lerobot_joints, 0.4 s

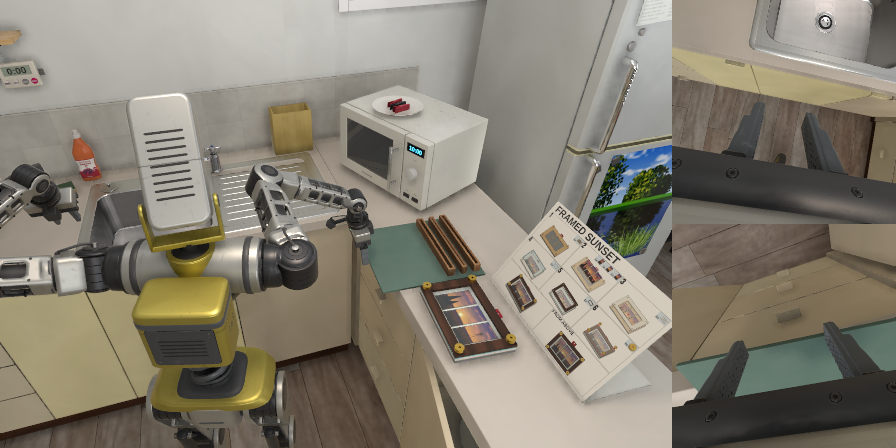R joints 100 -23 118 102 -95 -58 2, 417 -395 43, 3 -12 -99, 98 21 0, 80. L joints 64 117 -39 133 99 -79 39, 306 423 285, 47 13 -87, 26 -96 0, 40. Torso joints 477. Base. Camera -698 -303 1007, 80 -1 -60, -2 -100 -1
{"right_j1.pos": 100.2, "right_j2.pos": -22.9, "right_j3.pos": 117.9, "right_j4.pos": 102.2, "right_j5.pos": -94.8, "right_j6.pos": -58.0, "right_j7.pos": 2.3, "right_grip.pos": 73, "left_j1.pos": 64.2, "left_j2.pos": 117.2, "left_j3.pos": -38.5, "left_j4.pos": 133.0, "left_j5.pos": 99.4, "left_j6.pos": -78.8, "left_j7.pos": 39.0, "left_grip.pos": 36, "t1.pos": 477.0, "forward.pos": 0.0, "left.pos": 0.0, "turn_left.pos": 0.0}

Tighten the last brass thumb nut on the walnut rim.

{"right_j1.pos": 99.3, "right_j2.pos": -19.7, "right_j3.pos": 122.1, "right_j4.pos": 100.1, "right_j5.pos": -94.1, "right_j6.pos": -53.3, "right_j7.pos": 0.8, "right_grip.pos": 73, "left_j1.pos": 64.2, "left_j2.pos": 117.3, "left_j3.pos": -38.7, "left_j4.pos": 133.1, "left_j5.pos": 99.4, "left_j6.pos": -78.6, "left_j7.pos": 39.1, "left_grip.pos": 36, "t1.pos": 477.9, "forward.pos": 0.1, "left.pos": 0.0, "turn_left.pos": 0.0}
